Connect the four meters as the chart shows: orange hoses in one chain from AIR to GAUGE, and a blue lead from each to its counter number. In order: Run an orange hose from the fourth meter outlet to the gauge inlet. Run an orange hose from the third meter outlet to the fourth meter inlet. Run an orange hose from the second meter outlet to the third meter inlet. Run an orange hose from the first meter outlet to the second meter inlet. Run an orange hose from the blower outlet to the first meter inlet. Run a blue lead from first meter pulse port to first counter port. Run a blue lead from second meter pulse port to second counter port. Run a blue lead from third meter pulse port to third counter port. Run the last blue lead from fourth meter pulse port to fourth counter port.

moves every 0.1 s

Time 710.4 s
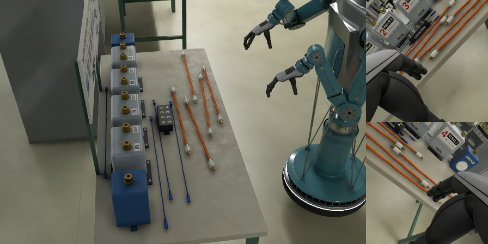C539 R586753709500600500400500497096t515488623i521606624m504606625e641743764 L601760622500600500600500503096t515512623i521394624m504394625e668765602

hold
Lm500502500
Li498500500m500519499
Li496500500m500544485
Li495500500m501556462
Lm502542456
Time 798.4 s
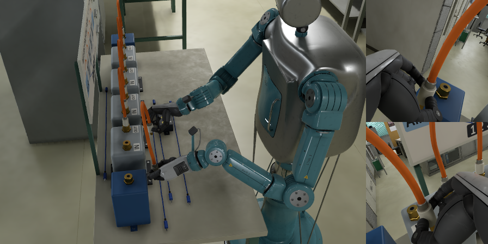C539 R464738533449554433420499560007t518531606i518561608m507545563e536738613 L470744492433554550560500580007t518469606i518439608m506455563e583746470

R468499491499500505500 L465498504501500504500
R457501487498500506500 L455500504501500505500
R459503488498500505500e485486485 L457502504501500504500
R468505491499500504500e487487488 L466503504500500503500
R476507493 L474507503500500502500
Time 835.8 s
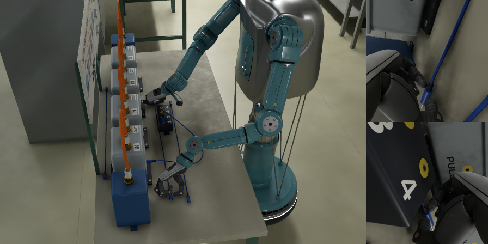C539 R459802660491584553401500484005t517532606i518562607m506543574e520734699 L482802511507584446599501515012t517472606i517433607m507457574e572740547

Rt500501501i500499501 Lt500498501i500502501
Rt500504501i500497501 Lt500496501i500504501
Ri500496501 Li501505500
Lt501497500i501505500
Rt501498500i500500501 Lt501498500i501505500
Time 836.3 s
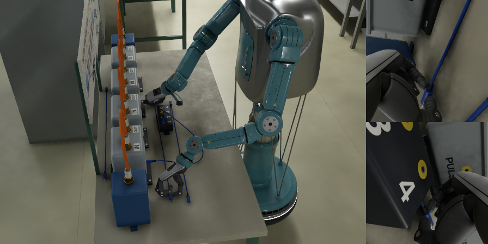C539 R458802660491585553401500484002t517535607i518559608m506543574e520734699 L482801511507584446599501515006t517468606i518438607m507457574e572740547

Rt502504497i501495498m500500499 Li500505501
Rt502511493i502489494m500500497 Lt500498500
Rt502517490i503484490 Lt500498500i500504500
Rt502516491i503485491m500500497 Lt501497500i501505500
Rt502517491i503484491m500500497 Lt501499499i501503499
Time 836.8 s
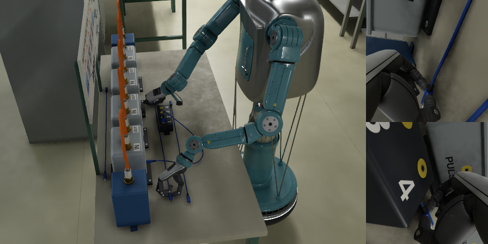C539 R458802660491585553401499484000t518536606i519559607m507543571e520734699 L482801511507584446599501515001t517466607i518442608m507457574e572740547

Rt502517490m500500497 Lt502492495i502508495m500500498
Rm500500497 Lt502486491i503514491m500500497
Rm500500497 Lt502483490i503515490m500500497
Li503516490m500500497
Rm500500497 Lt502482490m500500497
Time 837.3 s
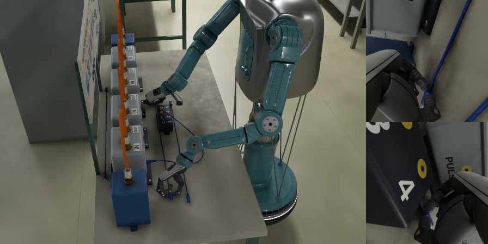C539 R458802660491585553401499484000t517536606i519558607m507544566e520734699 L482801511507584446599501515001t517466606i519443607m507457570e572740547

Lm500500497
Lm500500497
R502500499m500501498 L501500501500501499500
R506486495498500500500 L500486507500502499500m500500497
R510471491496501500500 L499471515500504500500
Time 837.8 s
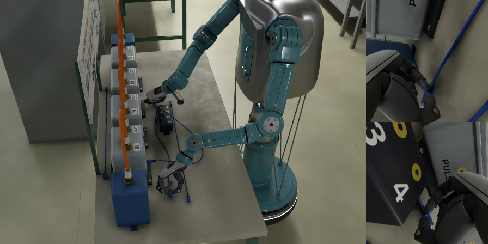C539 R460798658491586551401499484001t517536606i519558608m507544563e520734700 L482798513507584446599500513001t517465606i519443608m507457566e573740546

R511467491493502501500t502515491i502485491m500501499 L498466521500508500500t502486492i503514492m500500497
R511474491490503501500t503517490i503484489 L497473525500511500500m500499498
R510483492486505501500 L497482527500514500500t502484491i503515491m500499498
R509489493484505502500 L496486529500516500500t502485491
R509491494483505502500t502516490i503485490e506504517 L497487530500518500500t501488493i502512493m500499499
